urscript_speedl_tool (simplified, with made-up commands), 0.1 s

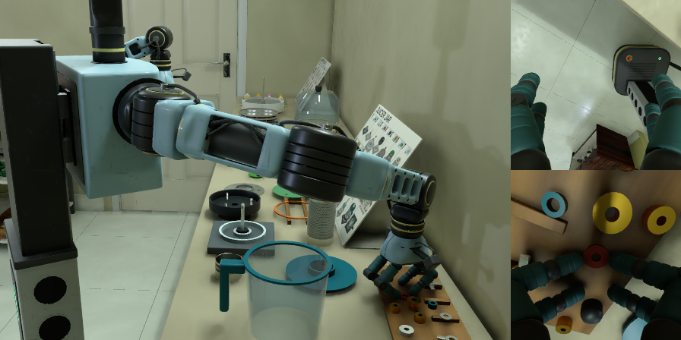R 289 520 847, 0 100 0, -94 0 -34, 21, tips 19 -19 109, 19 19 109, -19 19 109, -19 -19 109. L -265 303 1440, 0 100 0, 50 0 -87, 112, tips 19 66 131, 19 -66 131, -19 -66 131, -19 66 131. Base. Camera 521, 1 31 95, 100 -2 0

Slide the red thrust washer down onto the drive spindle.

right: speedl(in_tool([0.000, 0.000, 0.000, 0.00, 0.00, 0.00]), a=5)
right: rq_move(230)
right: set_thumb([0.000, 0.000, 0.000])
right: set_index([0.000, 0.000, 0.000])
right: set_middle([0.000, 0.000, 0.000])
right: set_ring([0.000, 0.000, 0.000])
left: speedl(in_tool([0.000, 0.000, 0.000, 0.00, 0.00, 0.00]), a=5)
left: rq_move(0)
left: set_thumb([0.000, 0.000, 0.000])
left: set_index([0.000, 0.000, 0.000])
left: set_middle([0.000, 0.000, 0.000])
left: set_ring([0.000, 0.000, 0.000])
set_base([0.000, 0.000, 0.00])
